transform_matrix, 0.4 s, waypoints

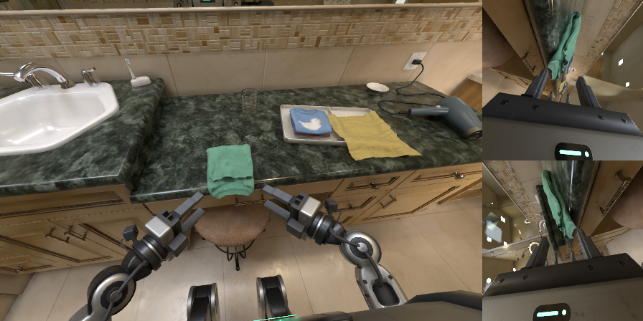R 333 -105 36, 72 67 -19, -14 -13 -98, 56. L 329 80 38, 77 -61 -19, 15 -12 98, 56. Base. Head -6 48. Camera 118 -8 432, 67 -7 -74, -10 -99 0
right matrix: 0.684 -0.139 0.716 0.333 -0.730 -0.133 0.671 -0.105 0.003 -0.981 -0.192 0.036; gripper: 0.056
left matrix: 0.621 0.147 0.770 0.329 0.784 -0.118 -0.610 0.080 0.002 0.982 -0.188 0.038; gripper: 0.056
base: 0.000 0.000 0.000
head: -0.104 0.836

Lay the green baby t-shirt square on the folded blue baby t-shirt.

right matrix: 0.676 -0.106 0.729 0.333 -0.737 -0.103 0.668 -0.104 0.004 -0.989 -0.148 0.013; gripper: 0.064
left matrix: 0.615 0.110 0.781 0.328 0.789 -0.090 -0.608 0.080 0.004 0.990 -0.142 0.013; gripper: 0.064
